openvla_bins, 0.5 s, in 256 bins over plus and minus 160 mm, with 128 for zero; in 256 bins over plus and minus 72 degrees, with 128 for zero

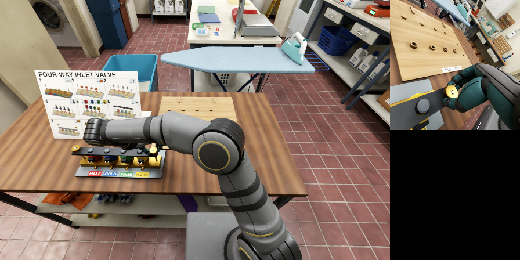R -154 74 610, 3 64 77, 87 -40 30, 21, tips 12 22 104, 22 55 105, 5 56 106. Base. Camera 1480, 0 -65 -76

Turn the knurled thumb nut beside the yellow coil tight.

128 128 129 128 101 96 108 128 122 128 128 138 128 128 137 128 128 128 128
